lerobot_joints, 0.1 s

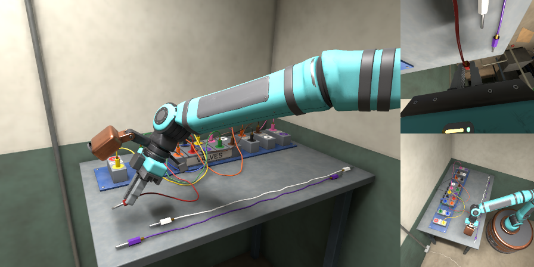R joints -24 2 108 37 58 -81, 611 375 76, 2 57 -82, -100 3 0, 14. Base. Camera 8 513 452, 82 -47 -32, -50 -87 0
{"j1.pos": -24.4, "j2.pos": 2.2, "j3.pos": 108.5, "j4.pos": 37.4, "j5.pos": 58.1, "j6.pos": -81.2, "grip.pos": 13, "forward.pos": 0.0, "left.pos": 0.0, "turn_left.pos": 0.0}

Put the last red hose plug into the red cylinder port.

{"j1.pos": -25.0, "j2.pos": 6.8, "j3.pos": 96.9, "j4.pos": 24.4, "j5.pos": 68.8, "j6.pos": -76.4, "grip.pos": 0, "forward.pos": 0.0, "left.pos": 0.1, "turn_left.pos": 0.0}
